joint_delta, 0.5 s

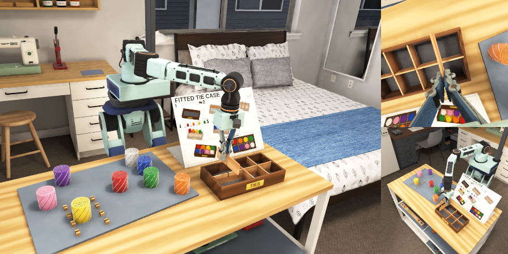R joints 19 86 85 56 -84 88 41, 681 98 901, 0 0 -100, -6 -100 0, 3. Torso joints 398. Base. Camera 1470 -545 1474, -77 48 -42, 51 86 4

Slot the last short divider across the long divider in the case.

R501500500500500500500497 B500513500
